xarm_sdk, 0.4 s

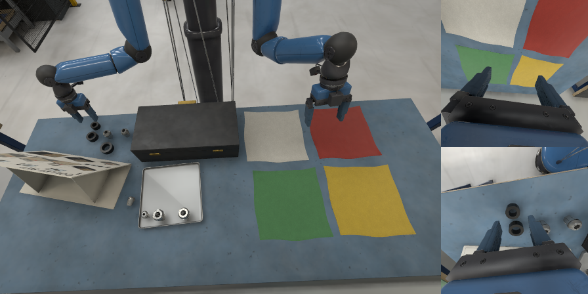R 233 -550 75, 11 0 -99, 0 100 0, 57. L 445 382 228, 32 12 -94, -2 99 12, 94. Base. Camera 806 29 788, -46 0 -89, 8 100 -4
right.set_servo_cartesian([232.7, -549.8, 74.7, -179.8, 6.1, 179.8])
right.set_gripper_position(516)
left.set_servo_cartesian([445.3, 382.1, 227.9, 173.0, 18.9, 178.8])
left.set_gripper_position(850)
base.move(0.0, 0.0, 0.0)

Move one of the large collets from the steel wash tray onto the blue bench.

right.set_servo_cartesian([296.4, -506.5, 128.0, -179.7, 9.6, 179.8])
left.set_servo_cartesian([445.4, 382.3, 227.8, 173.0, 18.9, 178.8])
